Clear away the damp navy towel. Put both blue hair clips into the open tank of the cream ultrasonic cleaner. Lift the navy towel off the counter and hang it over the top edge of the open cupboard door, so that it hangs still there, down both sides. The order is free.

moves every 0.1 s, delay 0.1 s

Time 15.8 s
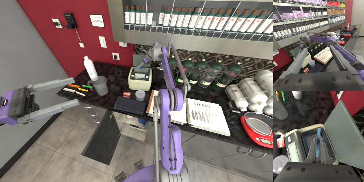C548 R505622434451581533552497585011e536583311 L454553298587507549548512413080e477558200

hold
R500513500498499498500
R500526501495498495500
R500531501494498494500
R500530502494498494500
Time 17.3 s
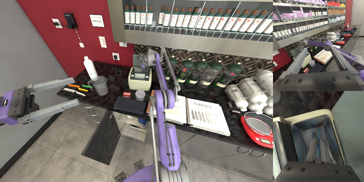C548 R505643435462591518547502588011e534594321 L454553298587507549548512413080e477558200

L509537528492490504500
L509541530491489505500
L508543531491489506500
R500498501 L508544531491489506500
R500488500502501502500 L508545531491488506500
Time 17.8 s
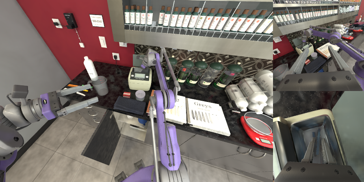C548 R505643435462591518547502588022e534594321 L459572313577521560561504421070e476559194

R500477499505502505500 L507545530490488506500
R501464498508503508500 L507545529490488505500
R501456497509504509500 L506546529491488505500
R503455490507503508500 L505546528491488506500
R506458480505502506500 L505546528490488506500
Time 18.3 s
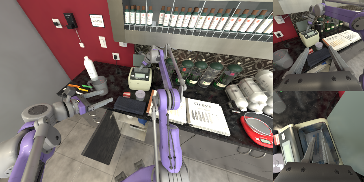C548 R506628434455585528551498586022e535585314 L463596329561539570576498435070e469558192

R510464470503501504500 L505547527490488506500
R512471462501500503500 L504547526491489506500
R514475457500500503500 L503546526491489506500
R513477457500500503500 L502546526490489505500
R514480458500500502500 L502544526490489505500
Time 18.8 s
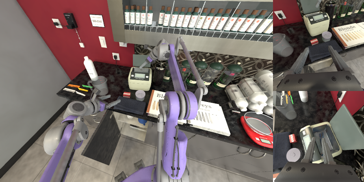C548 R511610417449579533552498585022e537568293 L466622344541556572588497453070e460557201

R513482459500500502500 L501542525491489505500
R512485463 L500538522492490505500
R510488468500500501500 L500532519493492504500
R508492474500499501500 L500525516495494503500
R506495480 L499520512496495503500
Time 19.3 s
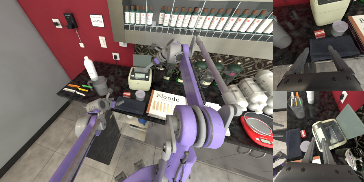C548 R518601397446577534553499585022e537560273 L466643356522570568595499470070e457558220

R503497489499500501500 L499511506497497502500
R501499496
L500500500
hold
L501502500
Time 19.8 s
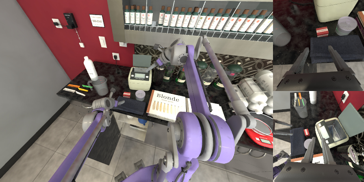C548 R519599391445577534553500585022e536558268 L466648360517573566597500474070e457559226

L502512503
L503523507
L503526508
L503523507
L503518505
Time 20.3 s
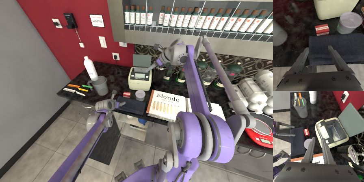C548 R519599391445577534553500585022e536558268 L467656362517573566597500474070e457560232

L502514503
L501508502
hold
hold
hold
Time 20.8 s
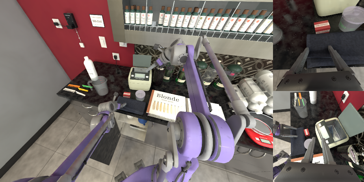C548 R519599391445577534553500585022e536558268 L468662364518573566597500474070e457562238

L500502501500500500490
L500502501500500500490
L500502501499500500490
L500503501
hold
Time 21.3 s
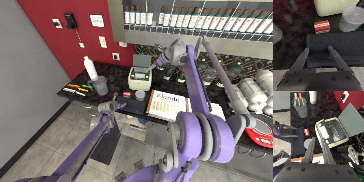C548 R519599391445577534553500585022e536558268 L468662364518573566597500474070e456562238

L500502501
hold
L500502501500500500490
L500502501500500500490
L500503501500500501490
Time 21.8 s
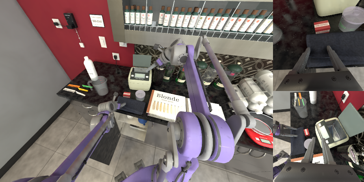C548 R519599391445577534553500585022e536558268 L468662364518573566597499474060e456562238

L500503501499500501490
L499502501499500500490
L499502501500500500490
L499502500500500501490
L500503500499500501490
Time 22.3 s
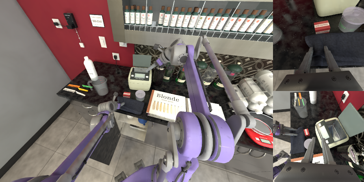C548 R519599391445577534553500585022e536558268 L468662364518572566597499474038e456562238

L500503501499500501490
L499502501500500500490
L499502500500500500490
L499503500499500501490
L500503501499500501491
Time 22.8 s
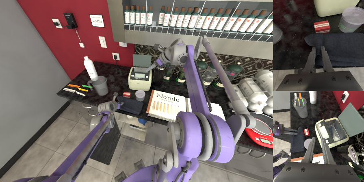C548 R519599391445577534553500585022e536558268 L468662364518572567597499475019e456562238

L499502501499500500491
L499503500499500500492
hold
hold
hold
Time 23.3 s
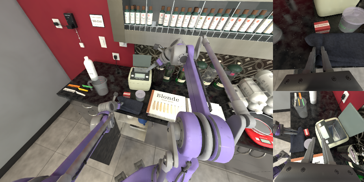C548 R519599391445577534553500585022e536558268 L468662364518573566597499475016e456562238

hold
L501494500
L504484499
L506476498
L507470496
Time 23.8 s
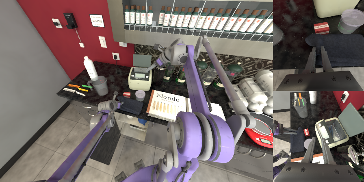C548 R519599391445577534553500585022e536558268 L469659363518573566597499475016e457561235

L508465495
L510461494
L512458492
L514456490
L516456487500501501500
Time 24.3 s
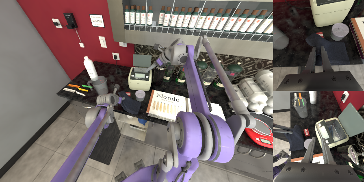C548 R519599391445577534553500585022e536558268 L474639360518574565597499475016e457558223

L514458483
L505463476499501500500
L493469470499500500500
L478481468499500501500
L467492468499501501500
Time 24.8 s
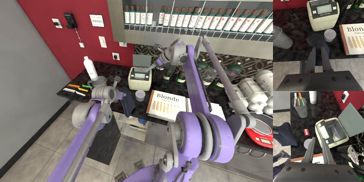C548 R519599391445577534552500585022e536558268 L477618349517575564597500474016e456557206

L463501470
L463507472499500501500
L466511474498500501500
L469513475
L471514478499501501500
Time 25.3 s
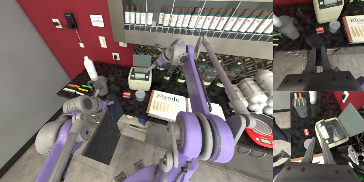C548 R519599391445577534552500585022e536558268 L459619333517576563596500474016e460558191

L473515480499501501500
L476515481498500501500
L479514483
L482514486
L484513487499501501500
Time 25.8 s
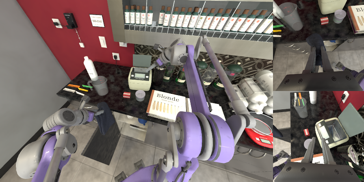C548 R519599391445577534553500585022e536558268 L445626322517577561596500473016e467559187

L486511489
L488509491
L493505495
L497502498
hold
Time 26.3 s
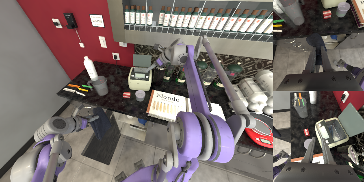C548 R519599391445577534553500585022e536558268 L438632317517578561596501473016e471559187

hold
hold
hold
hold
L500516500
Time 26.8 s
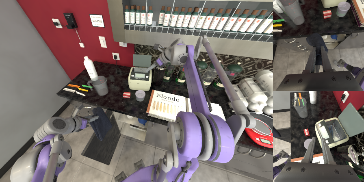C548 R519599391445577534553500585022e536558268 L438632317517578560596501473016e471559188

L499533500
L496542500
L494544500
L493543501
L491540502
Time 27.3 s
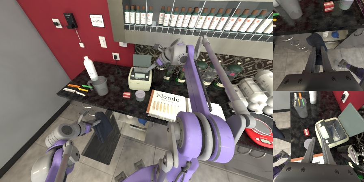C548 R519599391445577534553500585022e536558268 L437648317517578561596501473016e468558195

L487535503
L481529505
L475519507
L473511507499500500500
L474509507
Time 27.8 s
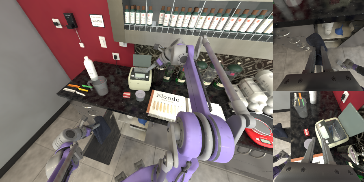C548 R519599391445577534553500585022e536558268 L428666319517578561596501473016e459557214

L477511506
L481514505
L486515504
L491516502
L496514501
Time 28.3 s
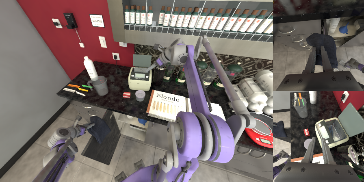C548 R519599391445577534553500585022e536558268 L417672322517578560596500473016e451559225

L498509500
L499503500
hold
hold
hold
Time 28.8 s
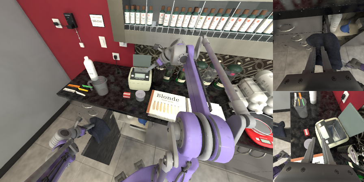C548 R519599391445577534553500585022e536558268 L415676323517578560596500473016e448560229

L495500502500500500530
L490498501
L487489495
L485478488
L484466482
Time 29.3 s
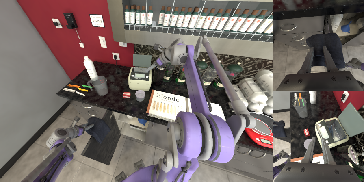C548 R519599391445577534553500585022e536558268 L412674322517578560596500473038e449560228

L483458479
L485455479
L486455481
L488459483
L489465486
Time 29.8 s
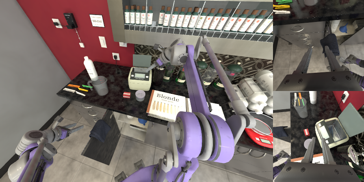C548 R519599391445577534553500585022e536558268 L403653312517578560596500473046e461557214

L491472489
L493478491
L497488495
hold
hold
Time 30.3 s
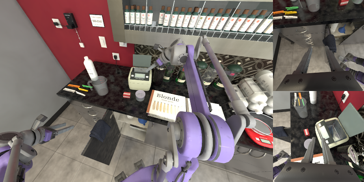C548 R519599391445577534553500585022e536558268 L399639306517578560596500473046e467557210

hold
hold
hold
hold
hold
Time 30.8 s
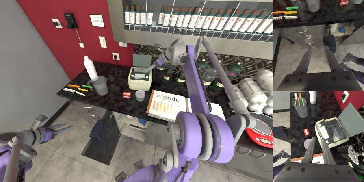C548 R519599391445577534553500585022e536558268 L399639306517578560596500473046e467557210

hold
hold
hold
hold
hold
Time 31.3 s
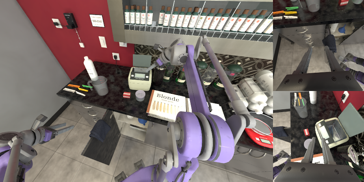C548 R519599391445577534553500585022e536558268 L399639306517578560596500473046e467557210

hold
hold
hold
hold
hold
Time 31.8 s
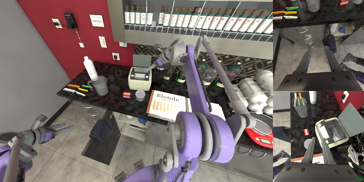C548 R519599391445577534553500585022e536558268 L399639306517578560596500473046e467557210

hold
hold
hold
hold
hold
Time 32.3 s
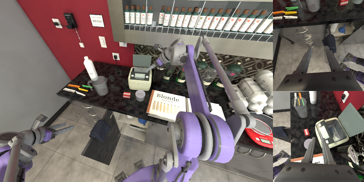C548 R519599391445577534553500585022e536558268 L399639306517578560596500473046e467557210

hold
hold
hold
hold
hold
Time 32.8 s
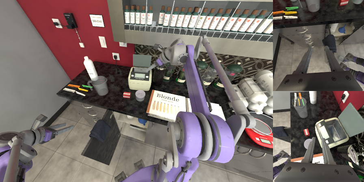C548 R519599391445577534553500585022e536558268 L399639306517578560596500473046e467557210

hold
hold
hold
hold
hold
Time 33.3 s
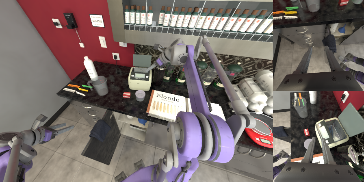C548 R519599391445577534553500585022e536558268 L399639306517578560596500473046e467557210

done
